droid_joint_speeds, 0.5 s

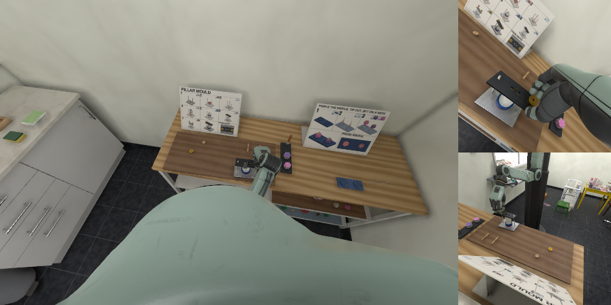R joints 39 0 106 16 -72 -26, 496 -246 150, 0 0 -100, 97 -23 0, 33, tips 20 30 149, 31 82 150, 8 82 149, -13 49 79. Torso joints 834. Camera 97 -13 979, 51 -10 -86, -19 -98 0

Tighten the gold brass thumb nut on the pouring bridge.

[0.16, 0.16, -0.19, 0.44, -0.30, -0.82, 0.71, 0.000, 0.000, 0.000, 0.000, 0.000, 0.000, 0.000, 0.000, 0.000, 0.000, 0.000, 0.000, 0.000]
